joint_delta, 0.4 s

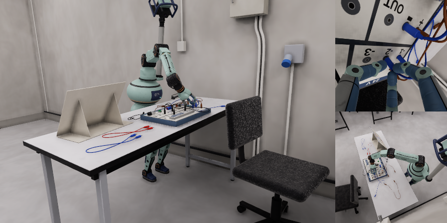R joints 32 66 58 45 73 -138, 563 -195 821, 15 65 -75, 8 75 66, 10, tips 0 -17 147, 9 8 145, -8 7 143. Torso joints 278. Base. Camera 1503 -1619 1174, -62 75 -23, 78 63 -3

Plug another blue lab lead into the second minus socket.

R498517488498495501490t500500499i491494495m510494495 B500500500
